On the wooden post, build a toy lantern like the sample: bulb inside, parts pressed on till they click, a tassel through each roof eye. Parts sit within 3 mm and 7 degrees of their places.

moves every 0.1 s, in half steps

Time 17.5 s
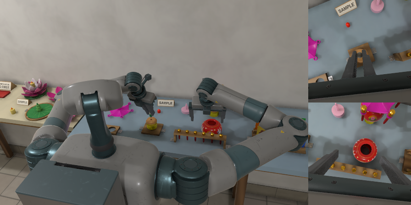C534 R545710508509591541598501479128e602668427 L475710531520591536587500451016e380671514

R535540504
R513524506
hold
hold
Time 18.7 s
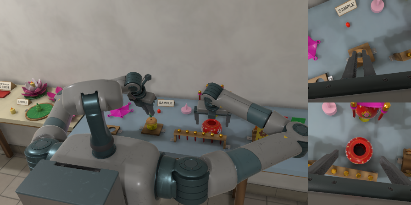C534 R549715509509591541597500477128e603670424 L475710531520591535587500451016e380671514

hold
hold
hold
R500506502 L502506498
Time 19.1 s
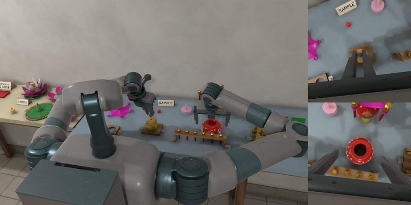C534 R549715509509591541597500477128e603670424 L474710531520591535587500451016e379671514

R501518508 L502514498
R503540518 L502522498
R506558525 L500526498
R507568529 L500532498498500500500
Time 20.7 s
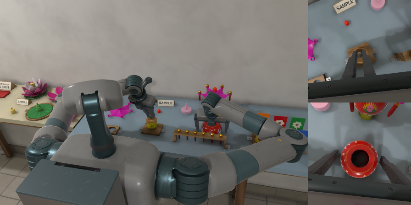C534 R551731516510591541597500477128e601679426 L475714531520592535587500450016e380674513

hold
R498498498
hold
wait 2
L498504498
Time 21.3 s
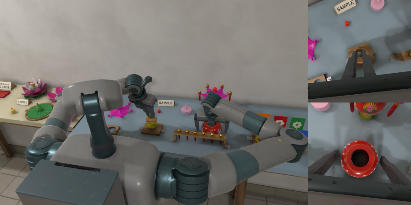C534 R551731516510591541597500477128e601679426 L475713531520591535587500450016e380673513

L498510498
L498516498
L498516498
hold
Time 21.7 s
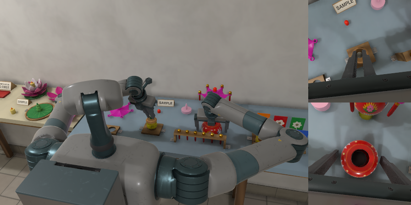C534 R550731516510591541597500477128e601679426 L475715531520591535587500450016e379674513

hold
hold
L498500498
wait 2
R498498498500500500460 L498498498500500500532
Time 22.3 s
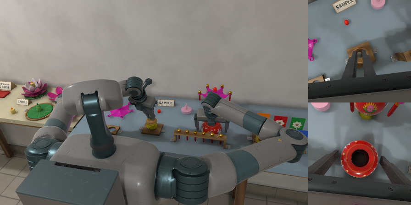C534 R550731516510591541597500477128e601679426 L475716531520591535587500450016e379675513

R498498498500500500460
R498498498500500500460
R498498498500500500490 L500498498
R498490498500500500490
R498478498500500500490
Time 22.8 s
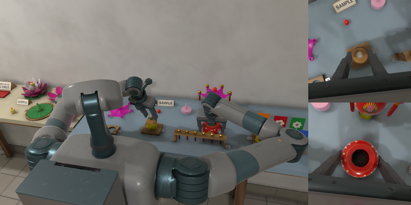C534 R550731516510591541597500477102e601679426 L475716531520591535587500450048e379675513

R491456506500498500500e498474514 L497490494
R478432516500496500500 L492480491
R458414529500492500500 L489460484
R438406543500490500500 L482442479
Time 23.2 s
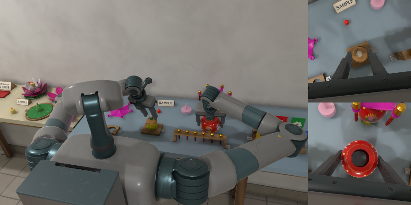C534 R548723518509591541598500479102e600674430 L474714530520591535587500450048e379673513

R417408550500486500500 L473434484
R403416553500484500500 L459438497500498500500
R393424550502482500500 L441452520500496500500
R384432548502482500500 L420468544
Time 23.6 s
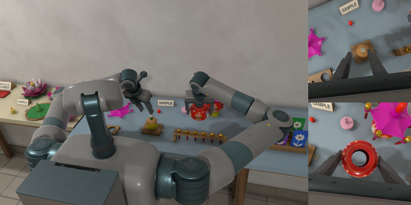C534 R534709527505591541599500487102e591668443 L469704529520591536587500451048e375668513

R379440543502482500500 L406488567502494498500e410494481
R374446535500480500500 L398502582502494498500e403500476
R369456528500480500500 L397516588502494500500
R366462523502480500500 L400524592502494500500
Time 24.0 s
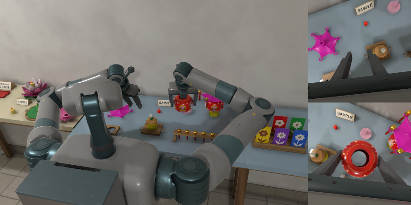C534 R514700533501591542600500498102e579663457 L453703541519591537589500454048e360667510

R364472513502480502500e416476567 L404530593504492499500
R363480505502482502500 L406534595504492499500
R363492495500484502500 L411540596504492499500
R366506486500486500500 L415546595502494500500
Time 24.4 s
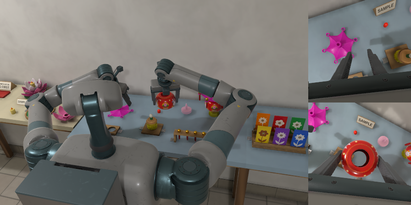C534 R491696535496590542600500508102e565659467 L438709557518591538590500457048e348670505

R386518483500488500500 L423556596502494500500
R412526482 L433564594504494499500
R445530485500494502500 L451570583
R474528488 L472572565504496499500
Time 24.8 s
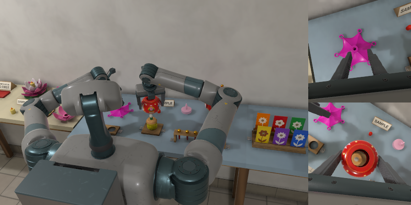C534 R475700532495591542599500514102e555661473 L426719572517590539592500460048e343675502

R491520493 L490566548
L503554530
L505534517
L505518507
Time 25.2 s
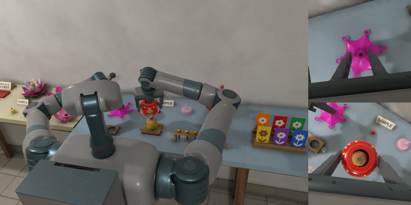C534 R474703532493590542599500514102e554663473 L425729579517590540592500461048e345680502

hold
hold
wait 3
R504498497 L504496497
R506498497 L505494495
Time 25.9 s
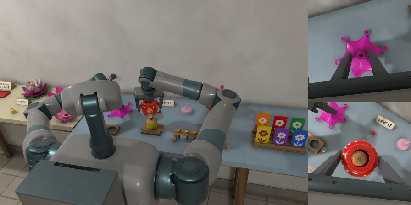C534 R474703532494591542599500514102e554663473 L425730580517590541592500461048e345680502

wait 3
R501498496
hold
hold
R504506497
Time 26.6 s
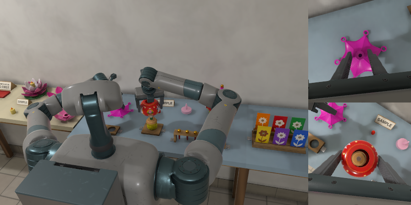C534 R474703532494590542599500514102e555663473 L426730579517590541592500461048e346680502

R503514495
R503528495
R501536496
R501544496
